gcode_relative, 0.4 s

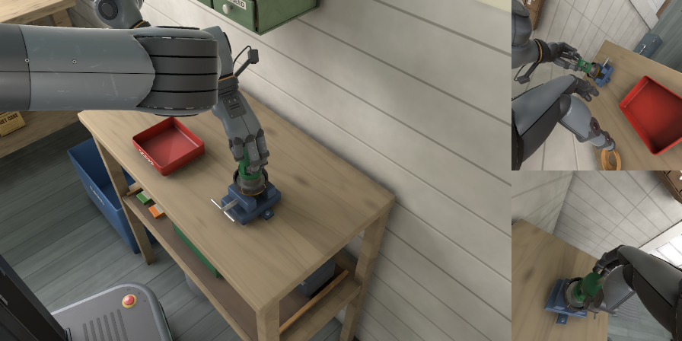R 518 -104 154, 0 0 -100, 5 -100 0, 52, tips 17 12 124, 27 81 125, 6 81 125, -13 40 67. L 446 153 167, 33 7 -94, -20 98 0, 88, tips 17 5 124, 28 -99 125, 6 -99 125, -13 -40 67. Base. Camera 283 -704 788, 26 63 -73, 90 -42 -4

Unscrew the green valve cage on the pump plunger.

T1 G91 G1 X1.1 Y0.6 Z-0.1 A0.1 B0.0 C0.3 S43.7
T1 M100 (thumb) -0.4 5.3 0.1
T1 M100 (index) 0.1 -5.2 0.0
T1 M100 (middle) 0.0 -5.1 0.0
T2 G91 G1 X0.0 Y0.0 Z0.0 A0.0 B0.0 C0.0 S87.7
